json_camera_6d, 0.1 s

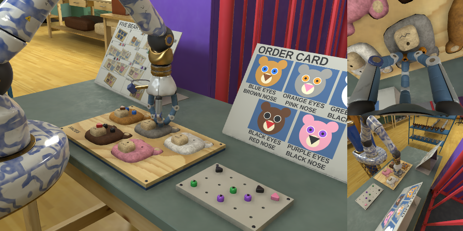R -36 17 1101, 0 93 38, 16 -37 91, 11, tips 0 -14 146, 12 7 146, -11 7 146. Base. Camera 488, 0 -92 -38
{"arm": {"position": [-0.036, 0.017, 1.101], "rotation": [-0.987, -0.060, 0.150, 0.161, -0.375, 0.913], "gripper": 0.011, "thumb": [0.000, -0.014, 0.146], "index": [0.012, 0.007, 0.146], "middle": [-0.011, 0.007, 0.146]}, "base": [0.000, 0.000, 0.000]}

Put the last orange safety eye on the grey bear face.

{"arm": {"position": [-0.036, 0.017, 1.101], "rotation": [-0.987, -0.060, 0.151, 0.163, -0.374, 0.913], "gripper": 0.012, "thumb": [0.000, -0.014, 0.145], "index": [0.013, 0.007, 0.146], "middle": [-0.012, 0.007, 0.146]}, "base": [0.000, 0.000, 0.000]}
